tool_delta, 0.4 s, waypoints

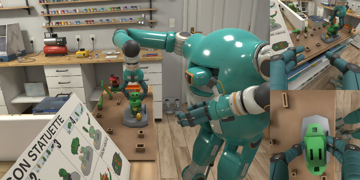R -22 388 930, 1 98 19, 100 0 -5, 41, tips 0 -28 145, 12 30 146, -12 30 146. L 139 311 593, -69 43 58, 62 -4 78, 50, tips 0 34 146, 12 -33 147, -12 -33 147. Base. Camera 1372, -2 36 93, 100 5 0

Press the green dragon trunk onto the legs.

R498499513500500500485t500528489i500476493m500477493 L500499501t500500500i500500500m500500500 B500500500
